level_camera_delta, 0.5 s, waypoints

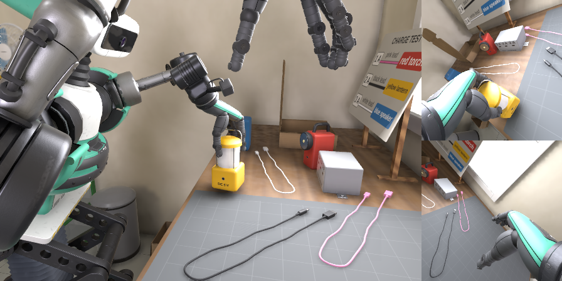R 89 8 364, 3 100 3, 99 -3 12, 96, tips 15 -12 123, 21 106 124, 4 106 125, -13 107 122, -28 104 102. L 45 232 688, 1 100 0, -77 1 -63, 58, tips 16 -14 124, 21 -92 128, 4 -81 125, -12 -84 122, -28 -103 103. Base. Camera 351, 0 29 96, 100 1 0

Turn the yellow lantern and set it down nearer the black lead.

R500500500501499499500t500500500 L500514500500500500485t501471494i500508501m500513497r500500500
